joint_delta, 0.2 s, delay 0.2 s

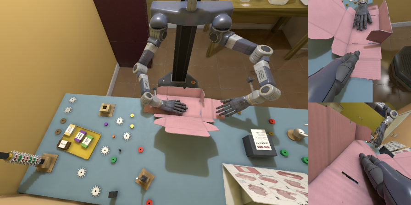R joints 30 54 -56 60 98 -78 -77, 549 -65 714, 2 36 -93, 1 93 36, 29, tips 56 104 75, 27 143 97, 4 153 102, -18 144 99, -40 125 83. L joints 46 90 -84 51 115 -95 -47, 528 304 817, -40 6 -91, -44 86 25, 29, tips 55 -104 74, 27 -144 97, 5 -153 102, -18 -145 97, -40 -122 85. Torso joints 388. Base. Camera 1014 -102 1641, -48 -10 -87, -11 99 -6

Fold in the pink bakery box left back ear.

R499509479495496505505485t500500500i499497503m501492508r500500499l500500499 L460451514437453674416499t500500500i500500500m500500500r500501500 T501 B500500500
